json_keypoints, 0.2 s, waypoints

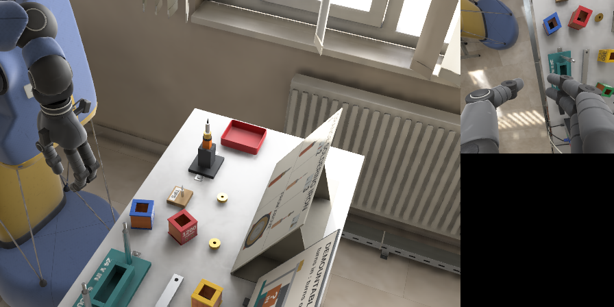R 545 -314 285, -1 -1 -100, 100 -4 -1, 43, tips 0 -37 177, 15 28 178, -15 28 178. Camera 1261 -889 1182, -35 64 -69, 85 53 5
{"arm": {"points": [546.2, -313.1, 404.5, 513.8, -312.9, 284.7, 576.7, -315.5, 284.3], "thumb": [0.0, -37.4, 176.8], "index": [15.2, 28.1, 178.1], "middle": [-15.2, 28.1, 178.1]}}

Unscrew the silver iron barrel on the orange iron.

{"arm": {"points": [546.4, -313.6, 404.3, 516.4, -313.4, 284.5, 574.6, -315.7, 284.1], "thumb": [0.0, -36.4, 176.8], "index": [15.2, 27.1, 178.1], "middle": [-15.2, 27.1, 178.1]}}
